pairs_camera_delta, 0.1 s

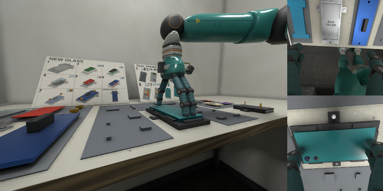R 87 32 307, 0 100 7, 35 7 -93, 126, tips 0 -74 145, 12 73 146, -12 73 147. L -302 -130 75, 0 100 8, 93 -3 36, 126, tips 0 75 145, 12 -74 147, -12 -74 147. Base. Camera 90, 0 -100 -8

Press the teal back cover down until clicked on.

R: position x=+1 y=-12 z=-1 rotation rx=+0.1 ry=+0.0 rz=-0.2 thumb thumb_x=+0 thumb_y=-1 thumb_z=+0 index index_x=+0 index_y=+0 index_z=+1 middle middle_x=+0 middle_y=+1 middle_z=+0 | L: position x=+1 y=-1 z=+0
